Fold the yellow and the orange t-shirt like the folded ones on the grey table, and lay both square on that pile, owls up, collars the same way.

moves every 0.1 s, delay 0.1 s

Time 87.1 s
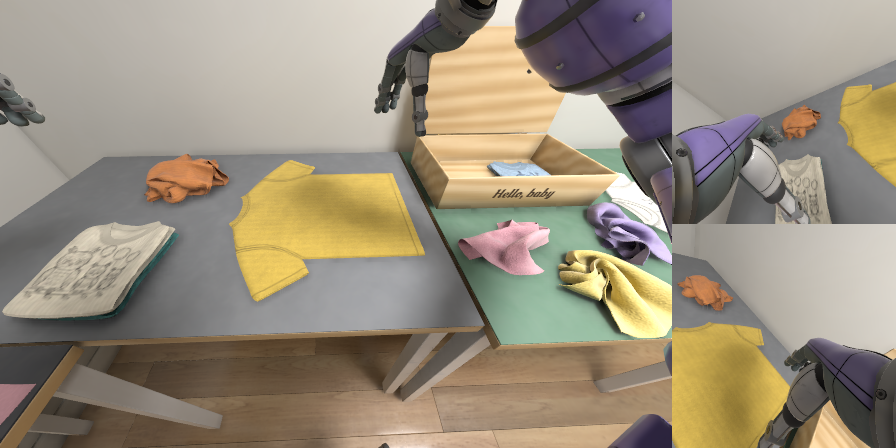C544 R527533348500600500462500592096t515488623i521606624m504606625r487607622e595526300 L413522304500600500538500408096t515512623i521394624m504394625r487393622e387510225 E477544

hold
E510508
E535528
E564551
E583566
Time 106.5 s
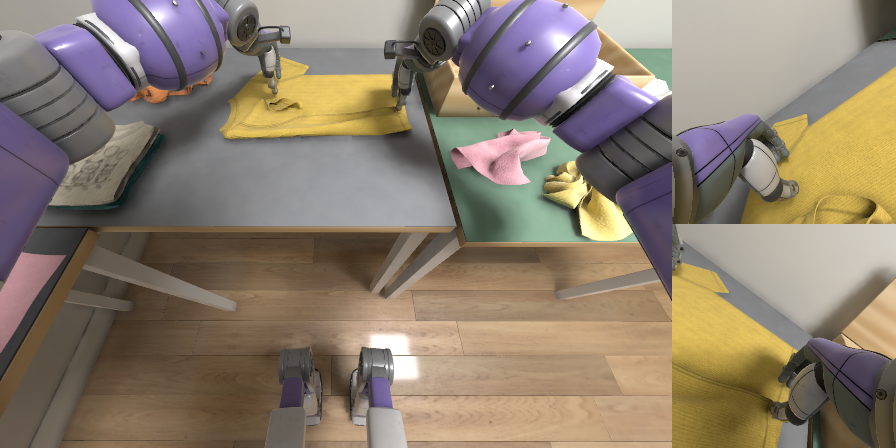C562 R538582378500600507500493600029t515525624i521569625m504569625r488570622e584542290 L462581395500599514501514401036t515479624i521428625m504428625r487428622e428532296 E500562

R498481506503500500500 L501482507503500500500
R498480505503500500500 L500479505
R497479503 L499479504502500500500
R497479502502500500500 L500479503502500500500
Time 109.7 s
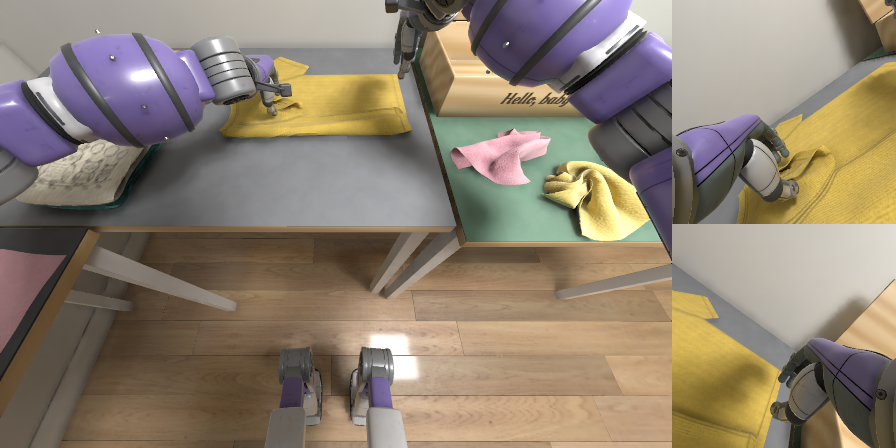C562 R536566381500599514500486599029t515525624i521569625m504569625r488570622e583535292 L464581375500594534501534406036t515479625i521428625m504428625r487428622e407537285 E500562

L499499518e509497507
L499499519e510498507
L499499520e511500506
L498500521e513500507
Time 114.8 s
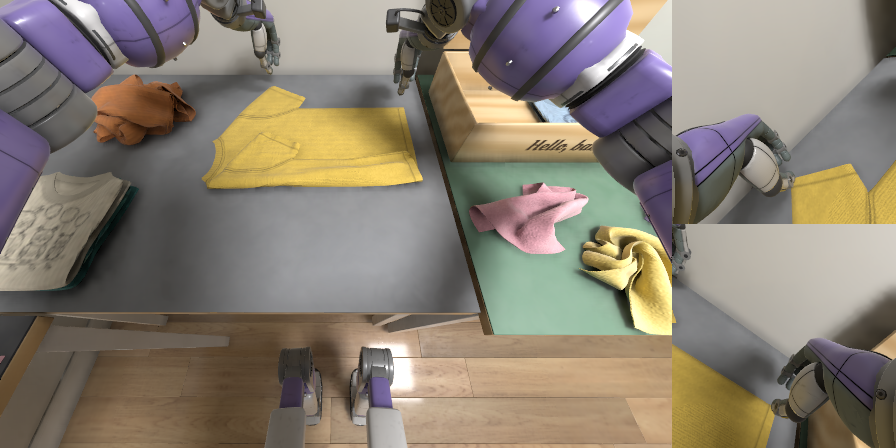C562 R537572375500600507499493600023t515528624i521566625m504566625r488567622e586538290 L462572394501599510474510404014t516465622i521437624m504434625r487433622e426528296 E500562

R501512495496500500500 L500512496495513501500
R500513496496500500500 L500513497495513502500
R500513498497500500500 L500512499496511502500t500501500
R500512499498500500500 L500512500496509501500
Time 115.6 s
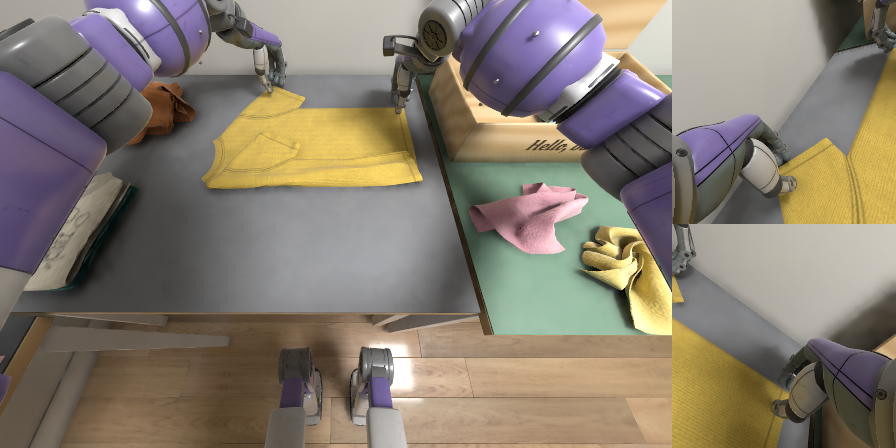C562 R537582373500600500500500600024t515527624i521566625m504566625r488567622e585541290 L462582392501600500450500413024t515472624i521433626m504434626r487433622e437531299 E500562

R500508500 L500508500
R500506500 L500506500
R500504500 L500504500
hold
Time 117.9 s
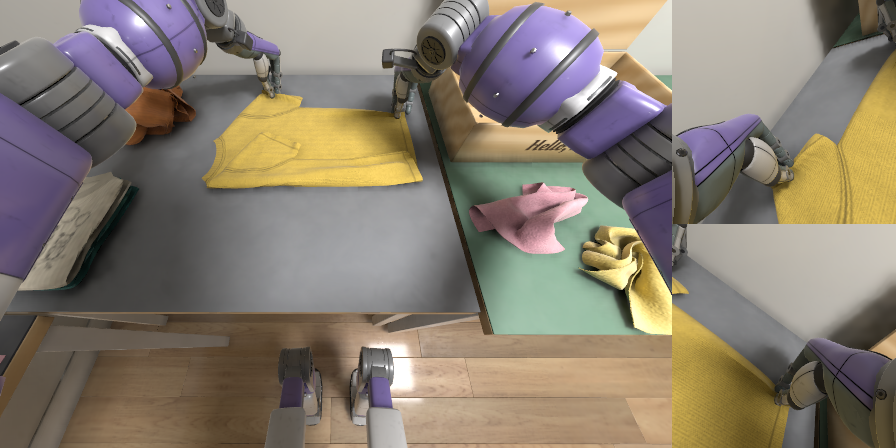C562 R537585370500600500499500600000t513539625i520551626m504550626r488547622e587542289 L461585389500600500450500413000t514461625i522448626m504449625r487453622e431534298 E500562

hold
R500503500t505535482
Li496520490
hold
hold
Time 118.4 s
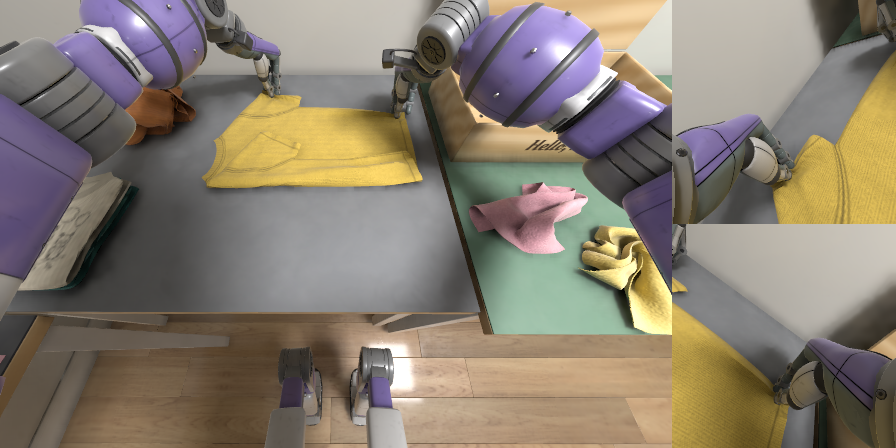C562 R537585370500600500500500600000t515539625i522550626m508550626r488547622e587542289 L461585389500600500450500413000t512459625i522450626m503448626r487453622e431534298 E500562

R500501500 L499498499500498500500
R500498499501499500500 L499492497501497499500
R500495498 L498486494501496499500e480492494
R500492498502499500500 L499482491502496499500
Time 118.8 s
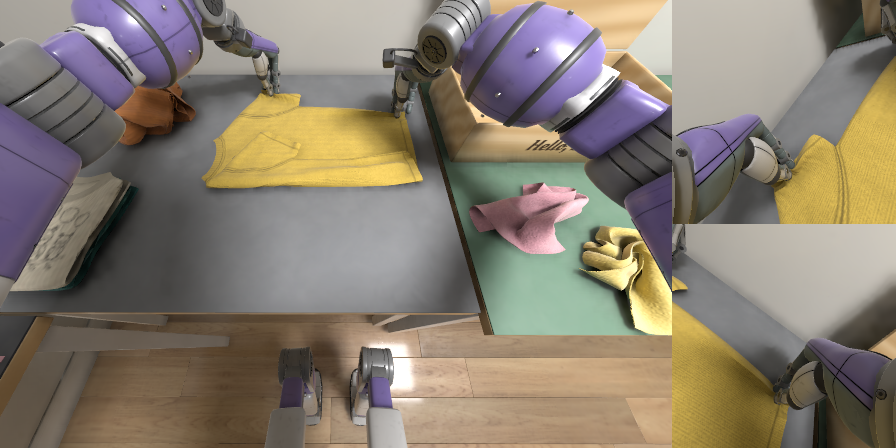C562 R537584370500600501499499600000t515539625i522550626m508550626r488547622e587542288 L460583388501600501453501412000t512459625i522450626m503448626r487453622e429534296 E500562

R500490497502499500500 L500481489502495499500
R500491497502498500500 L500480488502494499500
R500491496502498500500 L499480486502493499500
R500491495503498501500 L499482484502493499500
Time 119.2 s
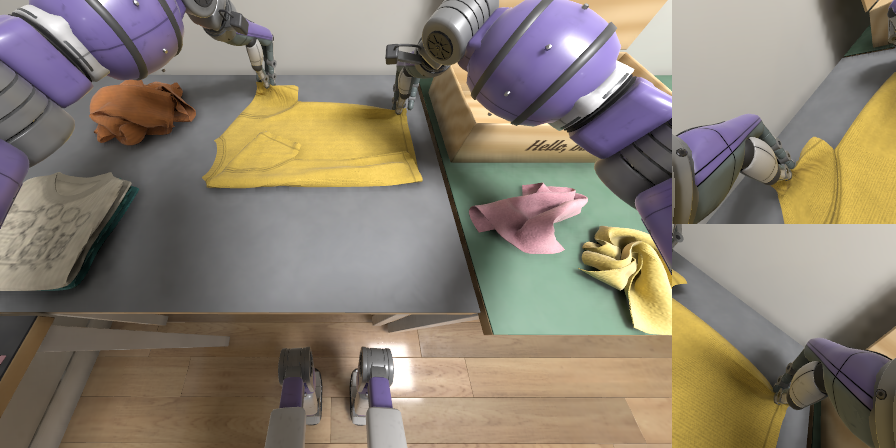C562 R537581369500600503497497600000t515539625i522550626m508550626r488547622e589541288 L460575384501600504460504409000t512459625i522450626m503448626r487453622e419530293 E500562

R500491494504499501500 L499483482502493499500
R501492493504499500500 L500484480502492499500
R500493492504498500500 L500485478502492499500
R500494492503498500500 L500487478502492499500e481492487
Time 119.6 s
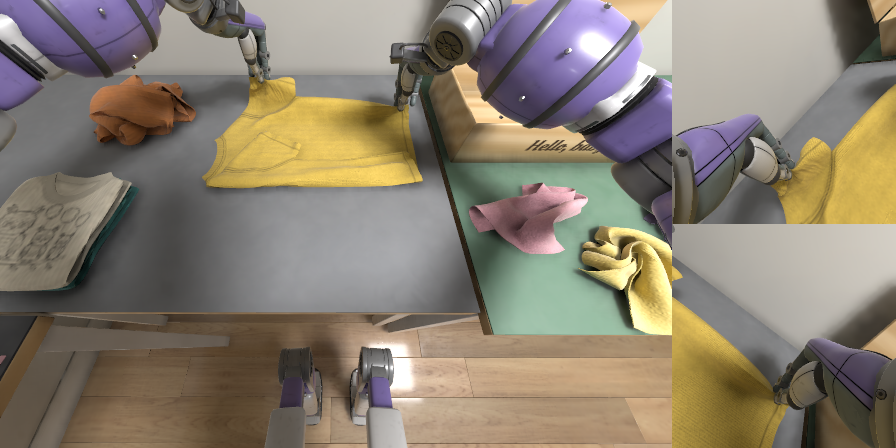C562 R537577366500600509495491599000t515539625i522550626m508550626r488547622e592541286 L460568376502600508470508405000t512459625i522450626m503448626r487453622e410528289 E500562

R500495492503498500500 L499488477502493499500
R500495491503498500500 L500490477502493499500
R500496491503498501500 L500492478502494499500
R500497492503499501500 L500494480502494500500
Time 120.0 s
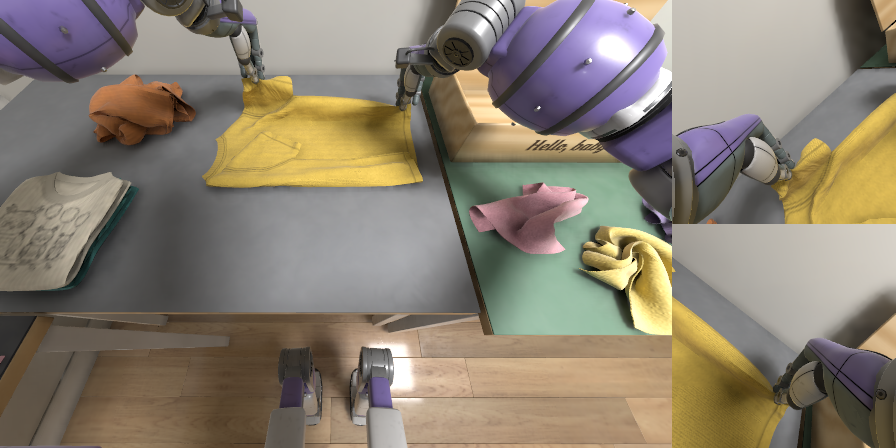C562 R537575363499599513492486599000t515539625i522550626m508550626r488547622e596541283 L460563367502599512480512403000t512459625i522450625m503448626r487453622e403525283 E500562

R501498493503499500500 L500496482501495500500
R500499494 L500497485501496500500
L500499491
R500500499
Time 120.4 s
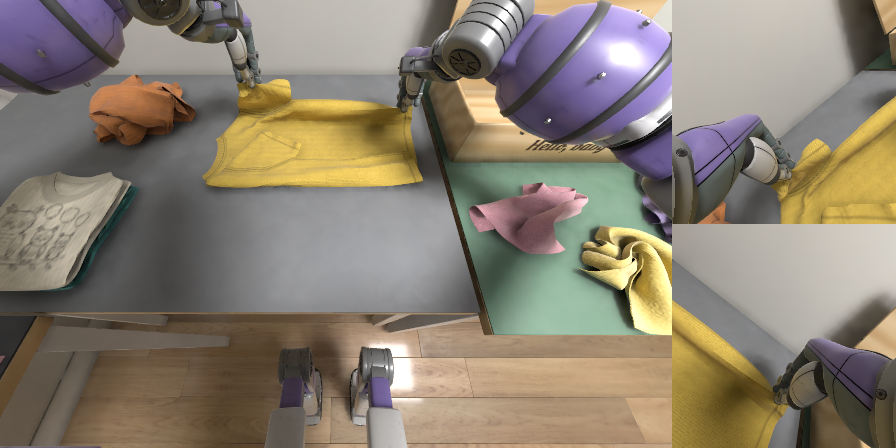C562 R537574360499599517491483598000t515539625i522550626m508550626r488547622e598541281 L460561360502599515487515402000t512459625i522450625m503447626r487453622e399525280 E500562

hold
hold
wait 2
R500500500501500500500
hold
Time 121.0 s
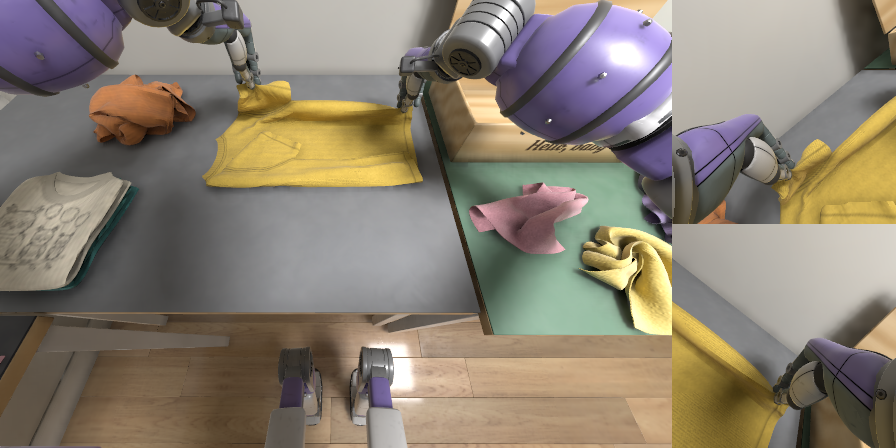C562 R537574360499599517491483598000t515539625i522550626m508550626r488547622e598541281 L460561360502599514487514402000t512459625i522450625m503447626r487453622e399525280 E500562

hold
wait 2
L500500499
R500500499 L500500495501499499500
R500500497502499500500 L500501491501497499500
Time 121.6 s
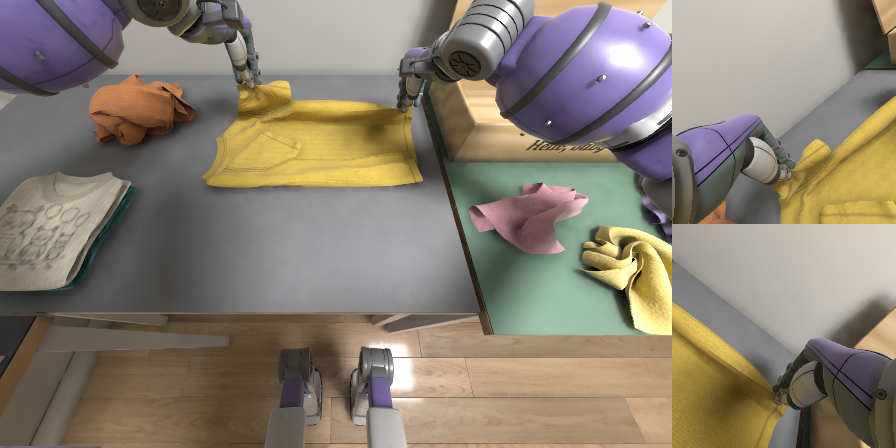C562 R537574360499598517491483598000t515539625i522550626m508550626r488547622e599541280 L460561360502599514487514402000t512459625i522450625m503447626r487453622e399525280 E500562

R500501494503499501500 L500502486502496500500
R500501493503498501500 L500503484503495500500e493500493
R501501493503498501500 L500505481504494500500e492500492
R501502494504498500500 L500506481504494500500
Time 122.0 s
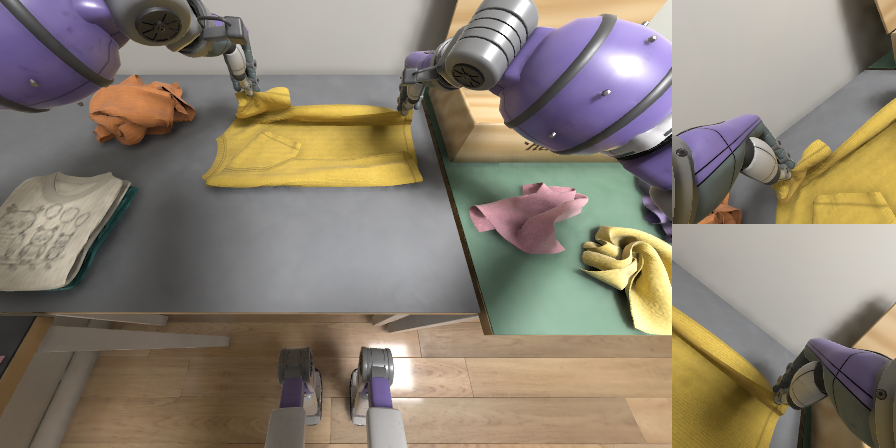C562 R537574358497598521489479597000t515539625i522550626m508550626r488547622e600542279 L460562354501598518493518402000t512459625i522450625m503447626r487453622e396525277 E500562

R501504494504498500500 L500508480504493500500
R501504494505498500500 L500509480504493500500
R500504495505498501500 L500510480504493500500
R500505496505499501500 L500511481504494500500
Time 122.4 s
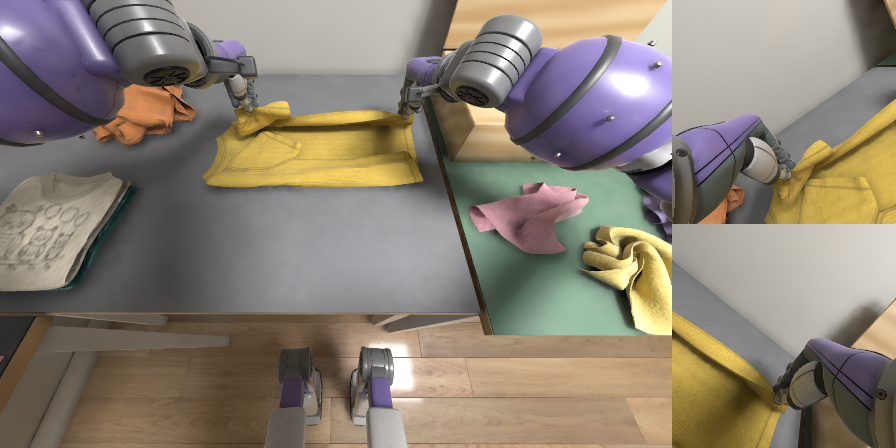C562 R537575356497596527487473595000t515539625i522550625m508550626r488547622e603543275 L460565346499597524502524403000t512459625i522450625m503447626r487453622e394527274 E500562

R501505498505499501500 L501513483503494500500
R501506498504498501500 L500514484503495501500
R500507498504498501500 L501515485503495501500
R500507498504499501500 L500517487503495500500
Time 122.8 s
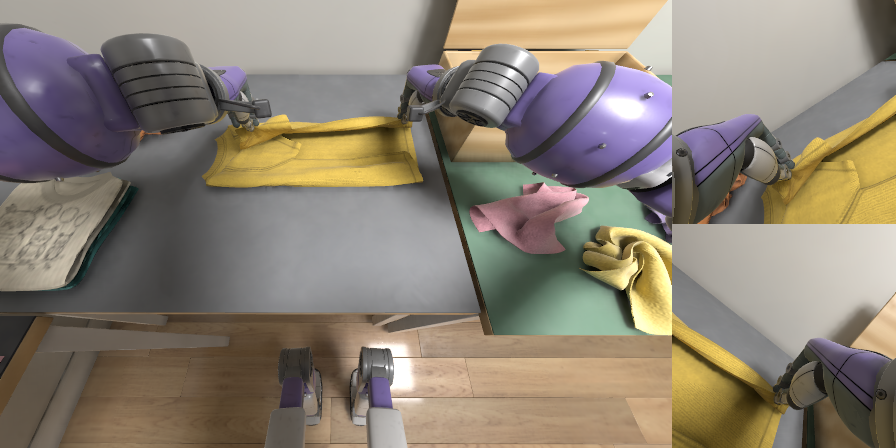C562 R537577355494594533485466593000t515539625i522550625m508550626r488547622e605545272 L460570339497596529510529405000t512459625i522450625m503447626r487453622e393531273 E500562

R501508498504499501500 L501517489503496500500
R501507499504499500500 L500515491502497501500
R500506499503499500500 L500513492502497501500e502505501
R500505499502499500500 L500511494
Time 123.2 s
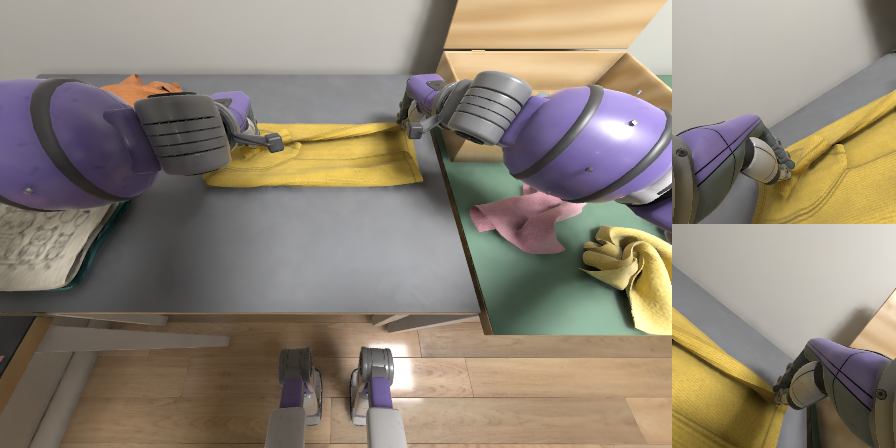C562 R538580355493592538484461591000t515539625i522549625m508550626r488547622e606548270 L460577335495594533515533407000t512459625i522450625m503447626r487453622e393536273 E500562

L500506497501499500500
R500501500501500500500 L500503499500499500500
hold
L500500500
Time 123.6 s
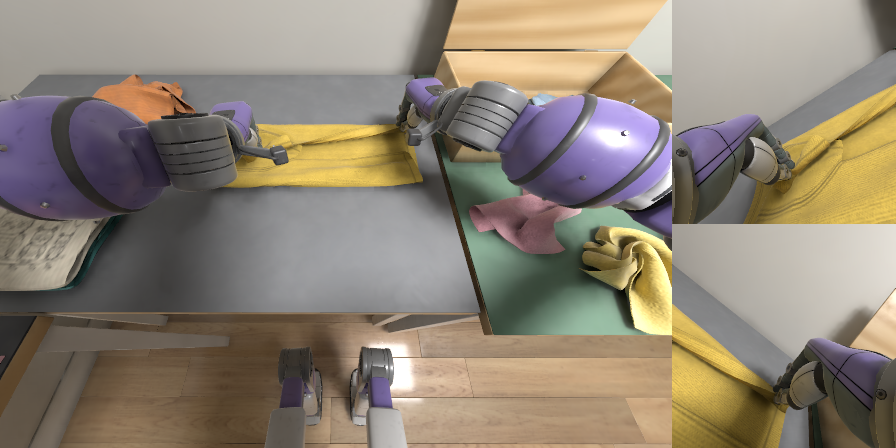C562 R538581355493591540484459590000t515539625i522549625m508550626r488547622e607549269 L460579334494594534517534408000t512459625i522450625m503447626r487453622e394537273 E500562

hold
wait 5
R500500501496501500500t504531485i497483492m497491494r500503500 L500500501497501500500t506470486i497516493m501509495r500497500
R500500501492502499500t502511494i499501499m497503498r499511501 L500500501494501499500t504490495i499499499m501497498r499489501
R500499502490502499500t501489499i500517501m497519500r499519501 L499500502492501499500t503514500i499482501m501482501r499479502
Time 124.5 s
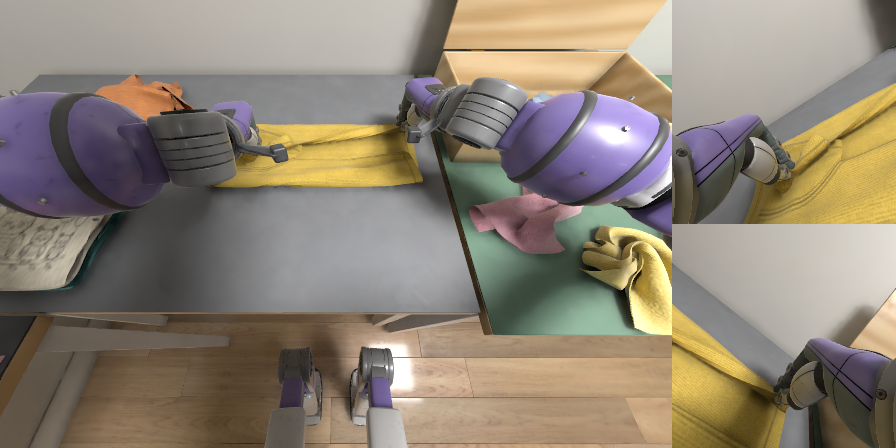C562 R537581355493593537484463591000t514539625i521550626m506550626r487548622e606548269 L460579334494595531516532406000t512458625i522450626m503447626r487451622e394537273 E500562

R500500501490502499500t501479500i500521500m499523500r500520500 L499500502491502499500t503523500i500477500m501480499r500478501
R500499501490502499500t500476501i499518500m499519500r501513499 L499500502491502499500t503525500i499480499m500484499r501487499
R499500501491502499500t500488500i499511499m500508499r501509499 L500500501492502498500t501513500m500493499r501492498
R499500502491502499500r500506500 L500500501492502499500t500503500i499497500m500498500
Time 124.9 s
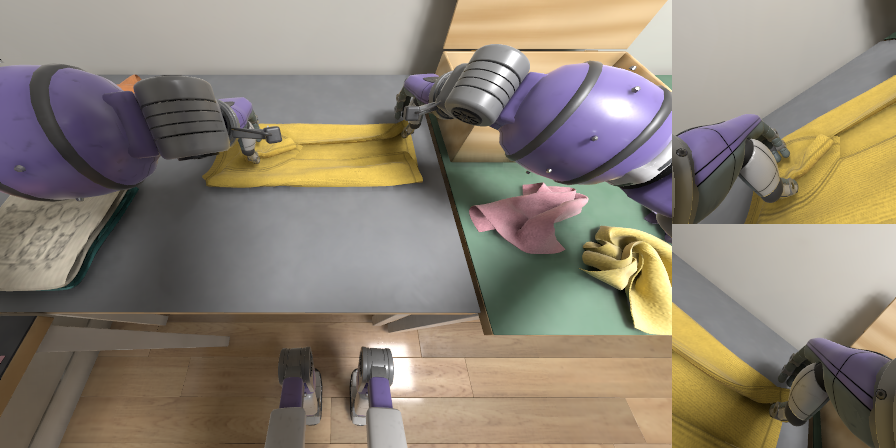C562 R538581355496597523487476596038t515520624i521572626m504574625r487570622e604546273 L460580334496598519514520403039t515480624i521427625m504426625r487429622e394535273 E500562

R500500502490502498500i500502500r500504500 L500500502492502499500
R500499501490502498500 L500500502492502499500
R500499501491502499500 L500500502492501499500
R499499502490502499500 L500500502491501499500
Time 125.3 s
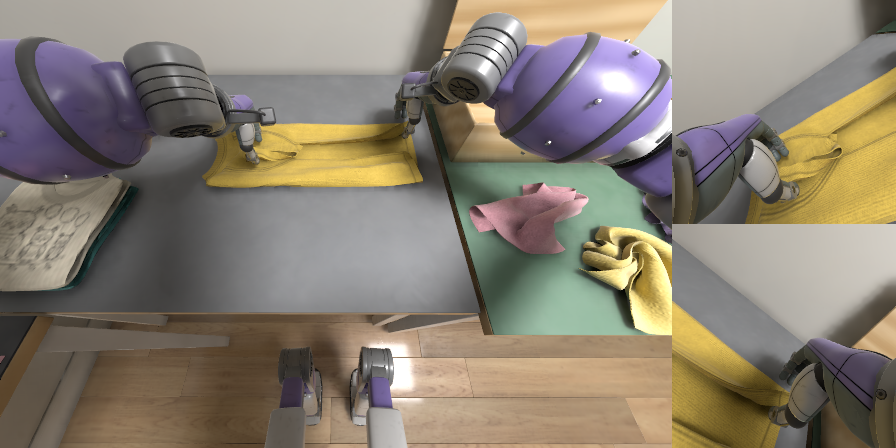C562 R538581355499599510489490599041t515519624i521575626m504575625r488575622e601543278 L460580334498600508512508401040t515481624i521426626m504425625r487426621e394533274 E500562

R500500502490502499500 L500500502492502499500
R500500501490502499500 L500501501492502498500e501493502
R500500501491502499500 L500500501492502498500
R499499501495501499500
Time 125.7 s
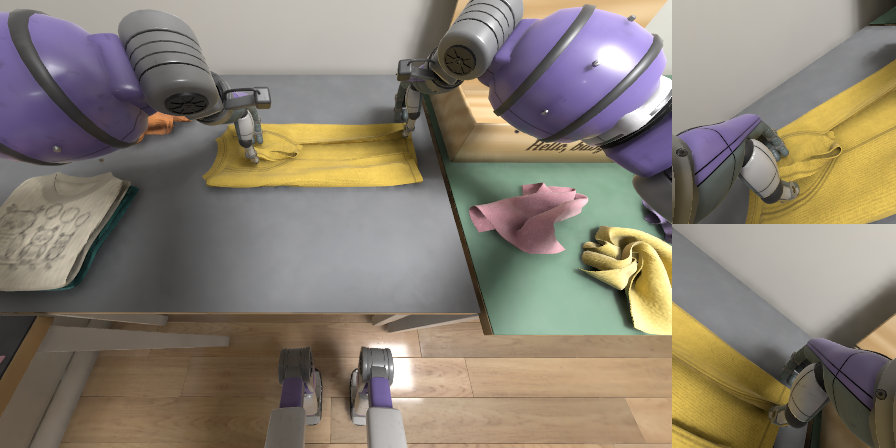C562 R538581355500600496492504600041t515519624i521575626m504575625r488575622e597541282 L460580334501600496510496401040t515481624i521426626m504425625r487426621e395531275 E500562

R500500501
L500500500
hold
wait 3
R500500496 L501501496499501500500
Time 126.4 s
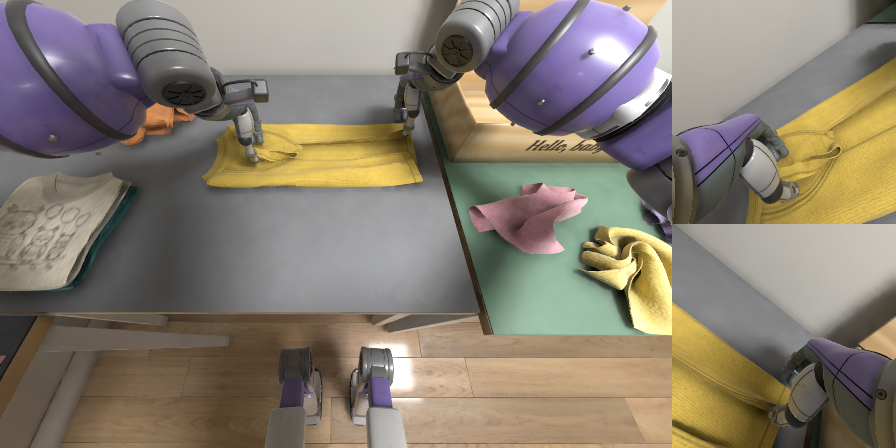C562 R537581355501600493493507599041t515519624i521575626m504575625r488575622e595541283 L460580334501600493509493401040t515481624i521426626m504425625r487426621e395530276 E500562

R500499493 L502501491499503500500
R500498490 L502501487499504500500
R501498489 L502501486499505500500
R501499487 L501502486499506500500
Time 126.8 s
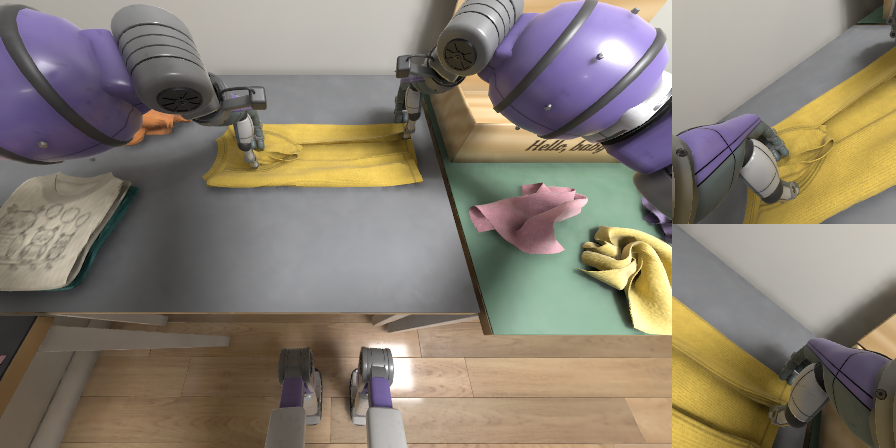C562 R537581352501600493493507599041t515519624i521575626m504575625r488575622e596541282 L461580331501600492505492400040t515481624i521426626m504425625r487426621e394531275 E500562

R500499485 L501501485499507500500
R500499483499499500500 L501500483499507500500
R500500481499498500500 L500499484499508500500
R500501481500498500500 L500499487499508500500
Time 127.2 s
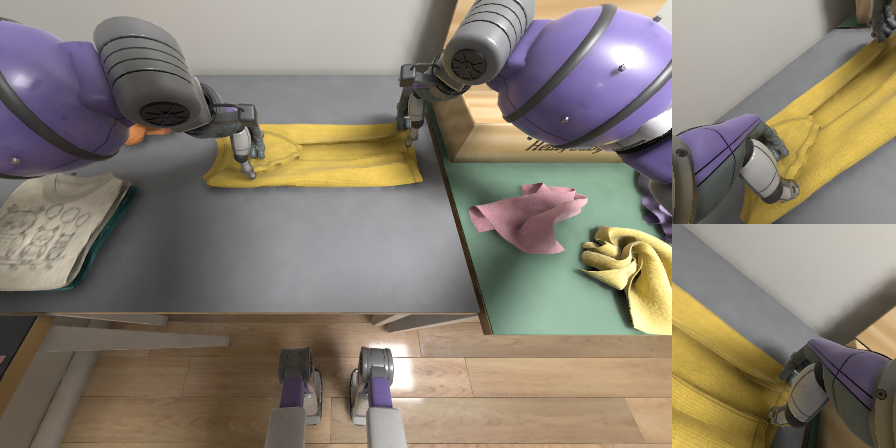C562 R538580345501600493492507599041t515519624i521575626m504575625r488575622e599541280 L461581324500600491495491401040t515481624i521426626m504425625r487426621e391531271 E500562

R500500483500497500500 L500499491499508500500
R499498487500495500500 L500498495501509500500
R499496491501494500500 L499495498502509499500
R497494493502493501500 L497492499503509499500
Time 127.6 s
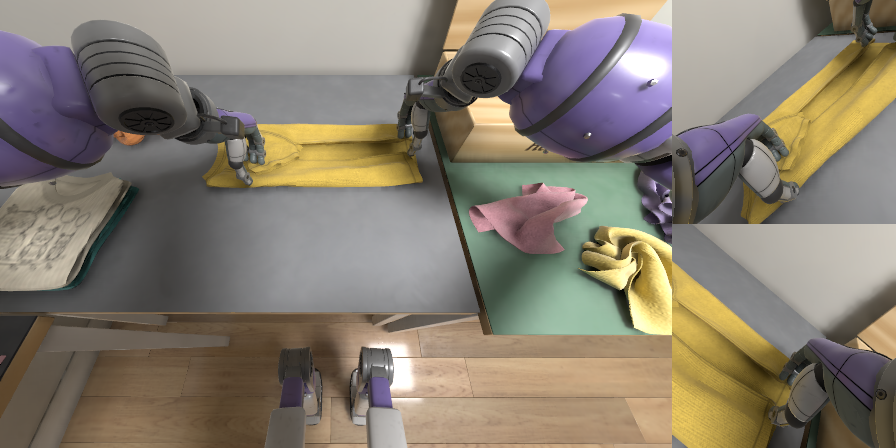C562 R537580339501600494486507599041t515519624i521575626m504575625r488575622e603541276 L461580321498600491483491402040t515481624i521426626m504425625r487426621e389530268 E500562

R496491494502493501500 L496490500503508499500
R496488495502493500500 L496488500503508499500
R495485496502493500500 L495486500502508499500
R494484496501494501500 L495485500502507500500
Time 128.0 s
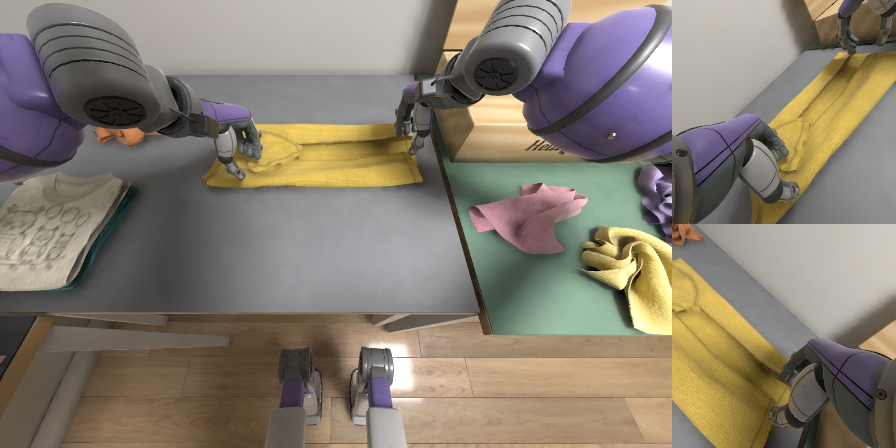C562 R536576337501600497477503597041t515519624i521575626m504575625r488575622e605539275 L459576321499600496471496404040t515481624i521426626m504425625r487426621e386529264 E500562

R494484497501494501500 L494485501502507500500
R494485498501495500500 L495486501502506499500
R495485499501496500500 L495486501502505499500
R495486499501496501500 L495487500502504499500
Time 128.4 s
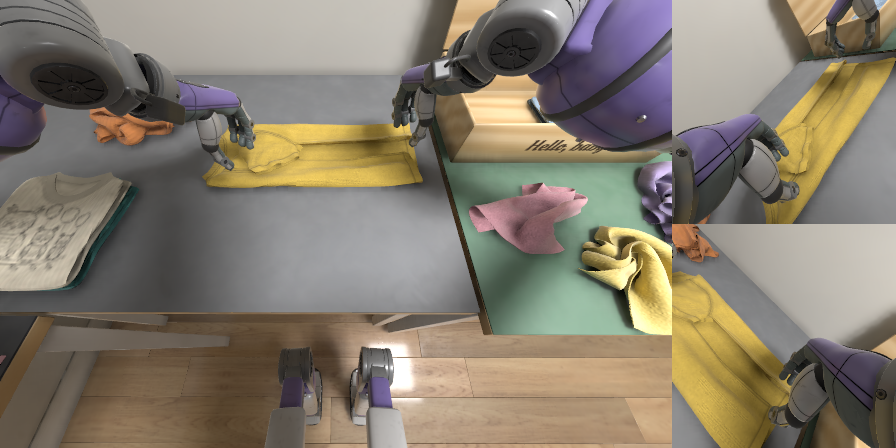C562 R533570336501600499469502595041t515519624i521575626m504575625r488575622e605537275 L457570321500600499462499407040t515481624i521426626m504425625r487426621e384526260 E500562

R496489500501497501500 L496490500501504500500
R498494500501498500500 L498494501
R499498500
hold
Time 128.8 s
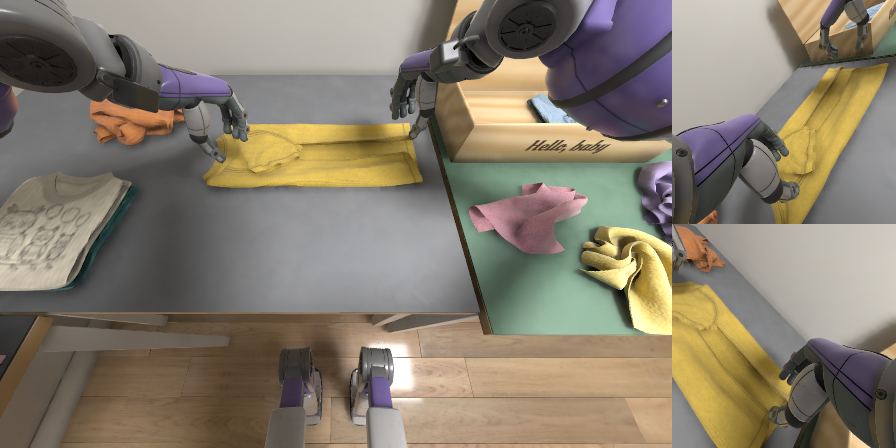C562 R532566336500600500465500594041t515519624i521575626m504575625r488575622e605535276 L456566321500600500458500409040t515481624i521426626m504425625r487426621e383525258 E500562

hold
L498500503500503500500t500494500i500506500m500504500r500505500
L495500506500506499500
L493500509500508499500m500505500r500504500
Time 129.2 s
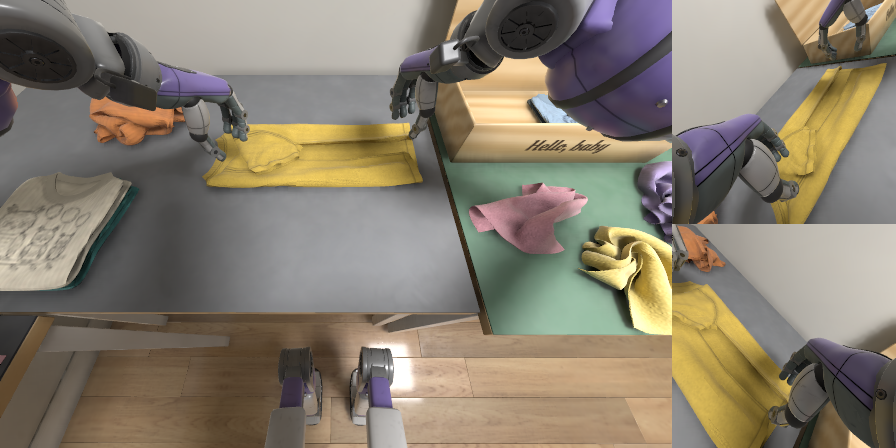C562 R532566336500600500465500594041t515519624i521575626m504575625r488575622e605535276 L455566322500600500456500410035t515478624i520429626m504427625r487428621e383525258 E500562

L493500510500510500500i500502499m500501500r500502500e499497499
L492500511500511500500t500493499i500505499m500502500e500497500
L491500513500512500500t500499500i500501500m500500501e501499502
L491500514500514500500t500496499i500502500m500502500e502500504
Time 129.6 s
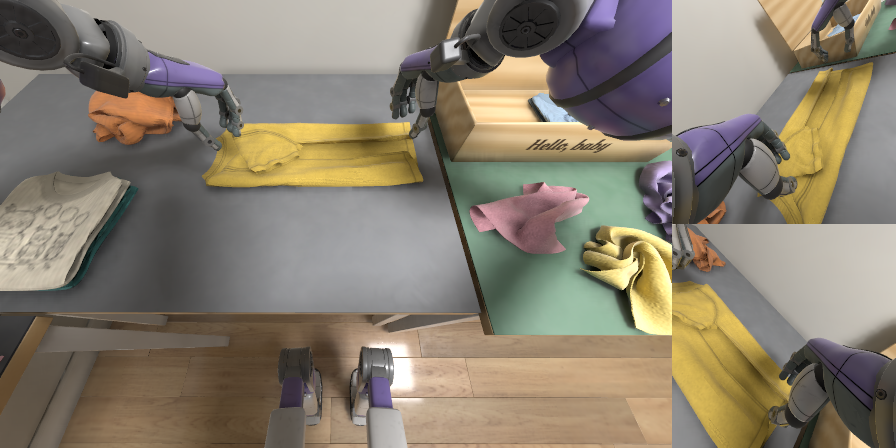C562 R532565335500600500465500594041t515519624i521575626m504575625r488575622e605535276 L452566326500600500443500418025t515472624i520434625m504430625r488431621e382524257 E500562

L491501514500515500500t500503501i501497501m500501500
L491499515501515500500
L491500516501516500500i500498500
L491500516500517500500t500501500
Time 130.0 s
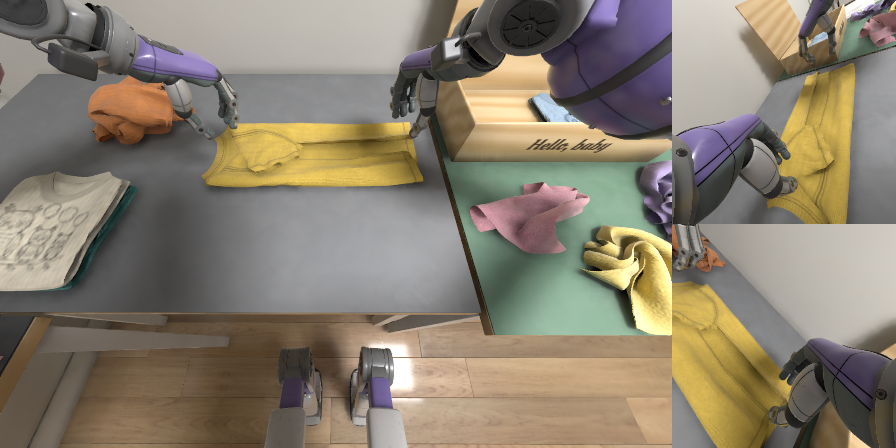C562 R532565335500600500465500594041t515519624i521575626m504575625r488575622e605535276 L448565332500600500427500431027t515474625i521432626m504431625r488431621e383524259 E500562

L492501517500517500500
L493500517500517500500
L494501516500517501500
L494502516501517501500
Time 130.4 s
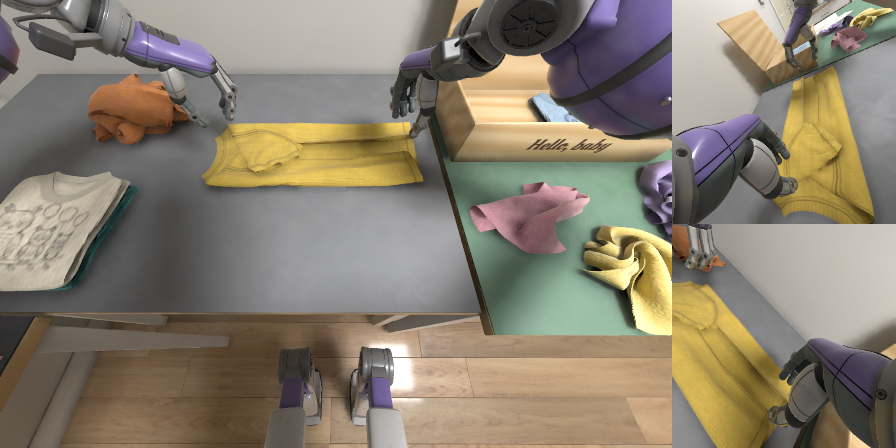C562 R532565335500600500465500594041t515519624i521575626m504575625r488575622e605535276 L445565339501600500413500451028t515475625i521432625m504431625r488431621e387526265 E500562

L495503516501516500500
L495506515500516500500
L496508514500515500500
L497510513500514500500
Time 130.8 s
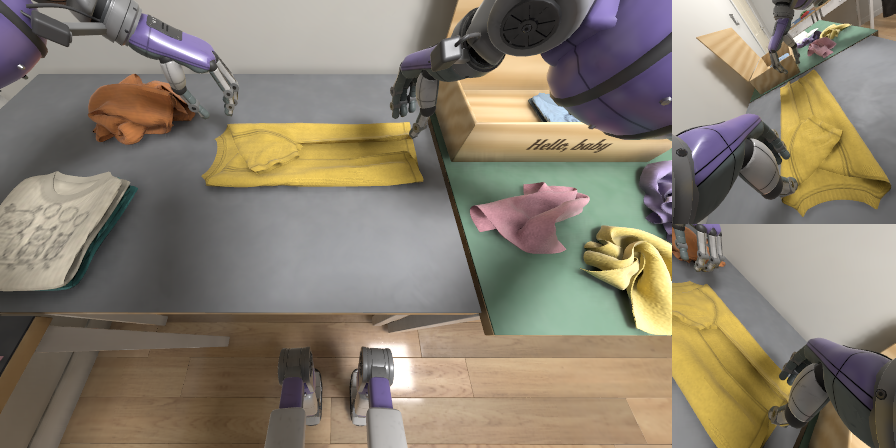C562 R532565335500600500465500594041t515519624i521575626m504575625r488575622e605535276 L443567346501600500404500473028t515475625i521432625m504431625r488431621e393527273 E500562

L497511512500513501500
L498511511500512501500e518500517
L498510510500511501500e517499514
L499508509501509500500
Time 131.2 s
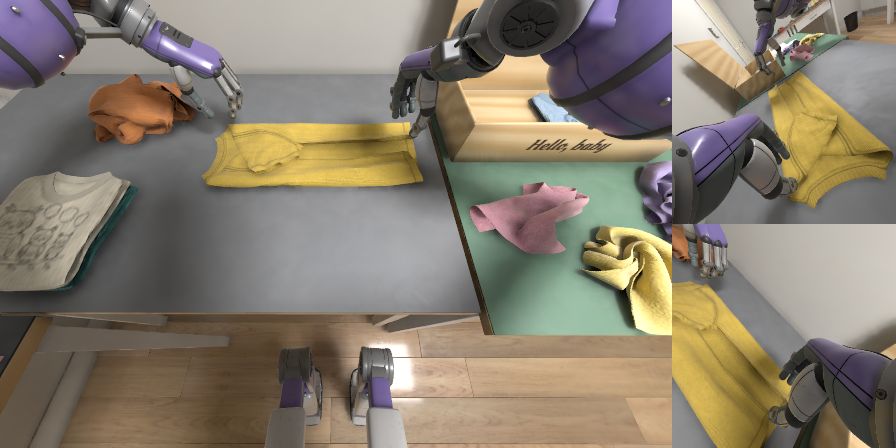C562 R532565335500600500465500594041t515519624i521575626m504575625r488575622e605535276 L442572351500600500400500491028t515475625i521432625m504431625r488431621e400529281 E500562

L499507507500507500500
L499504504500504500500
hold
hold
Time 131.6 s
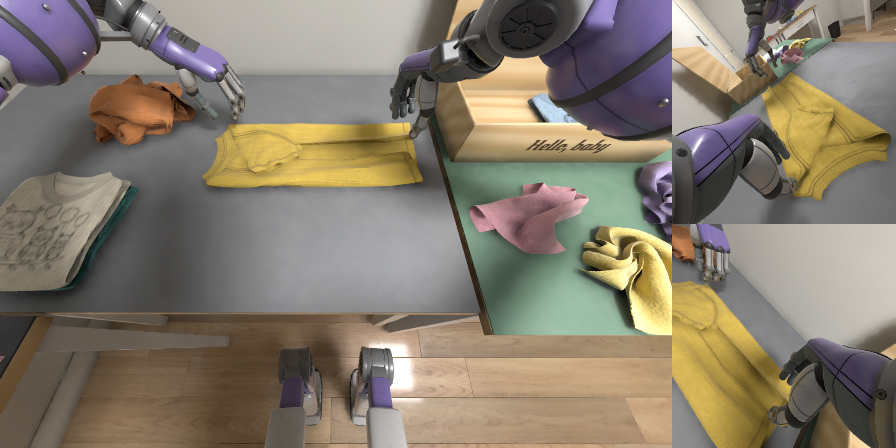C562 R532566335500600500465500594041t515519624i521575626m504575625r488575622e605535276 L442574353501600500400501499028t515475625i521432625m504431625r488431621e405530285 E500562

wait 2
R498501499499500502500
R494501496497500504500
R490502493495501507500e500499500
R486502489493501510500e501497499
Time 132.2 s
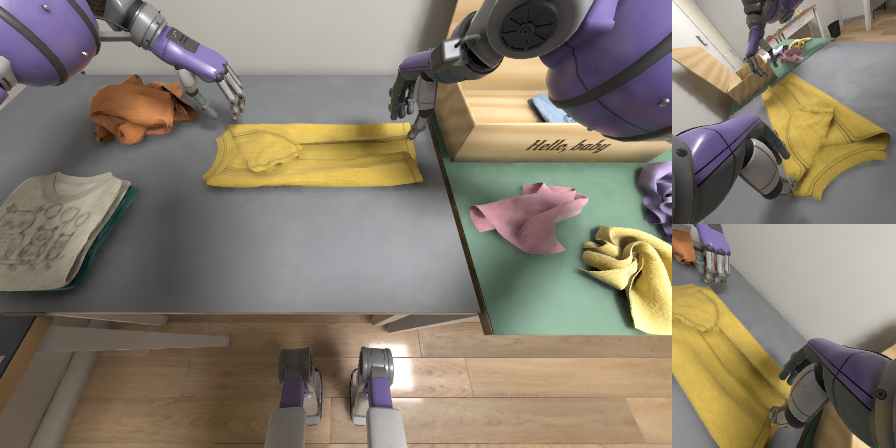C562 R531566335498600498465501594041t515519624i521575626m504575625r488575622e605536276 L442574353500600500400500499028t515475625i521432625m504431625r488431621e405530285 E500562

R483502486490502512500e502497499
R479500483488503515500e500498500
R476498481485504518500e501500499
R474496478483505521500e501500498
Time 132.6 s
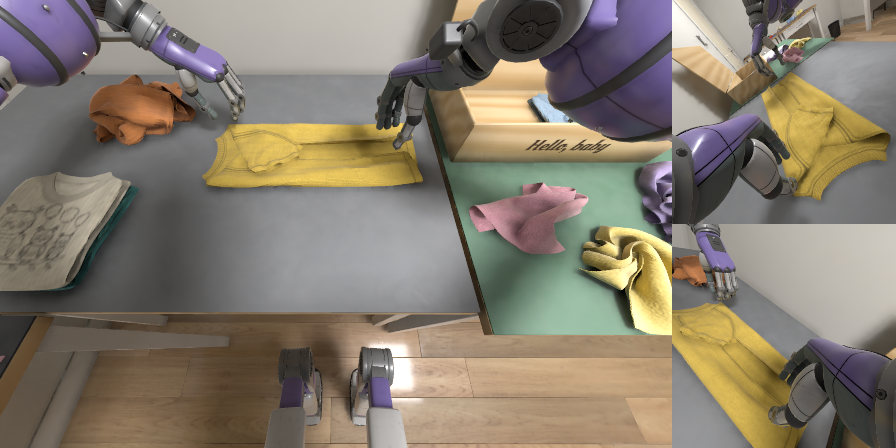C562 R523566329481597486467508594041t515519624i521575626m504575625r488575622e605535276 L442574353500600500400500499028t515475625i521432625m504431625r488431621e405530285 E500562

R472493476479506523500e503498497
R471487476476508524500e503497498
R470481476473510526500e502498498
R471477477469512527500e503499497
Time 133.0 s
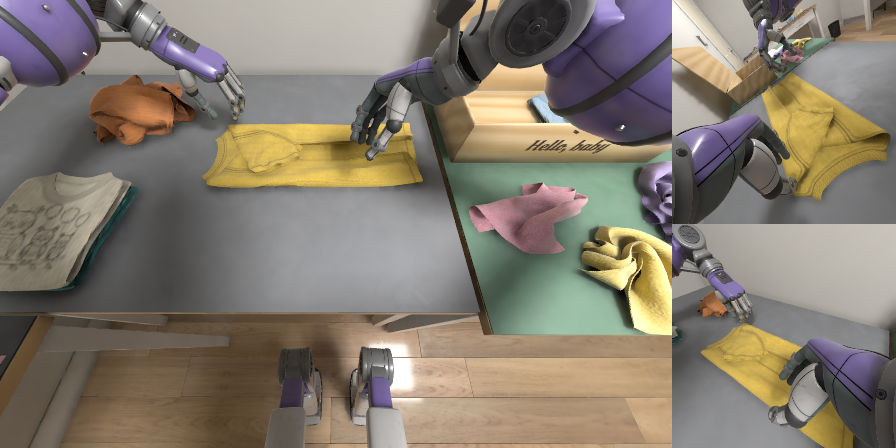C562 R511563318450579463471525592041t515519624i521575626m504575625r488575622e606534275 L442574353500600500400500499028t515475625i521432625m504431625r488431621e405530285 E500562

R473471481466513528500e503499497
R476466486462515528500e503499497
R480462493459517528500e504499496
R485461501455518528500e504498496
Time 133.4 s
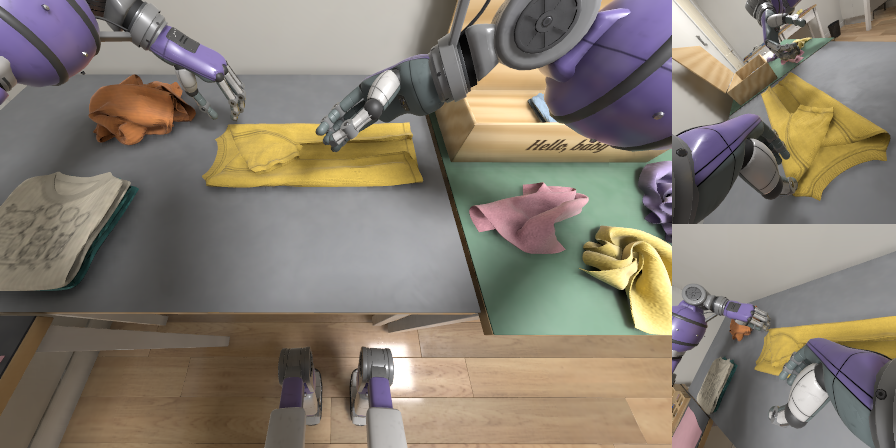C562 R498549310419530449471556578041t515519624i521575626m504575625r488575622e607534274 L442574353500600500400500499028t515475625i521432625m504431625r488431621e405530285 E500562

R490460510451520528500e504498496
R497464519449520527500e503499496
R503470527446520526500e503500496
R509477536443521526500e502500497
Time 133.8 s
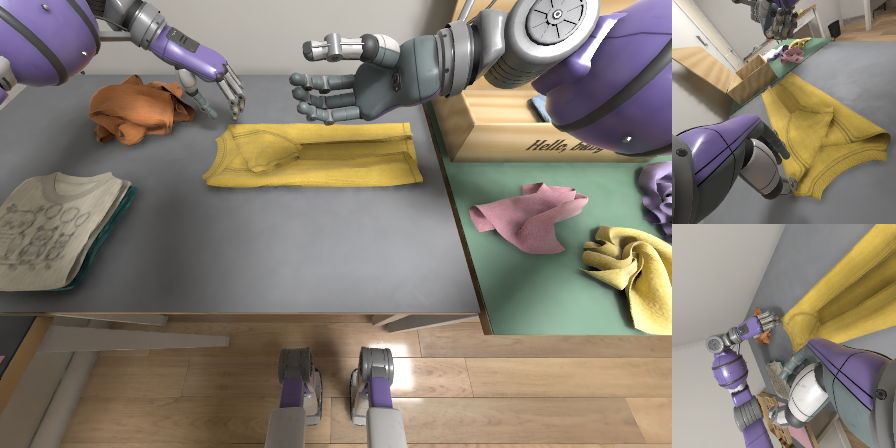C562 R493531314409468475460583539041t515519624i521575626m504575625r488575622e608533273 L442574353500600500400500499028t515475625i521432625m504431625r488431621e405530285 E500562

R515487541443521525500e504498496
R520499543442522524500
R524512543441522523500
R527523541440523523500
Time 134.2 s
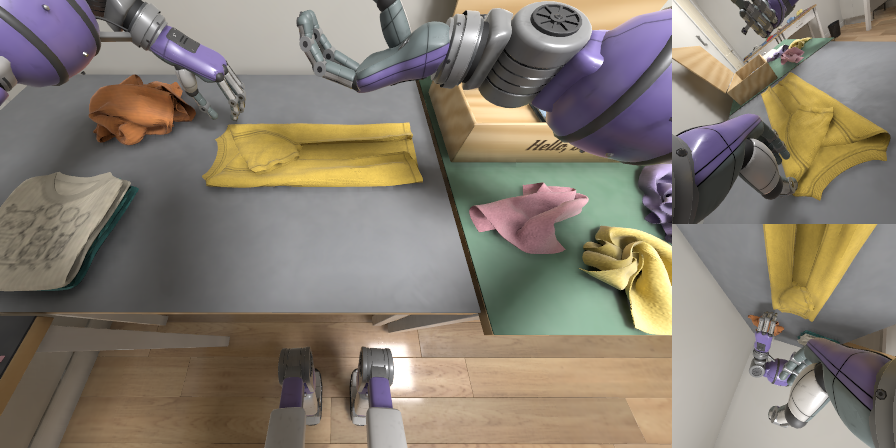C562 R499524333429444542434574487041t515519624i521575626m504575625r488575622e610532271 L442574353500600500400500499028t515475625i521432625m504431625r488431621e405530285 E500562

R528534535441523523500
R527541528441523523500
R521545522443523521500e498499503
R511541517447523519500e492501510
